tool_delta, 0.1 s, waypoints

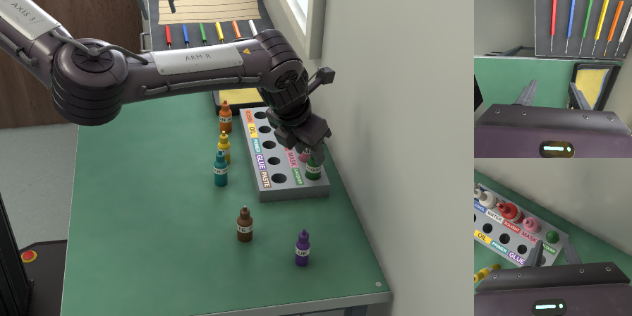R 136 710 920, 31 90 29, 68 0 -73, 38. L -201 659 1444, 20 98 2, 97 -21 13, 60. Base. Camera 1610, 0 62 79, 100 1 0

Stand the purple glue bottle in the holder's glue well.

R494504494500500501504 L500500500 B500500500
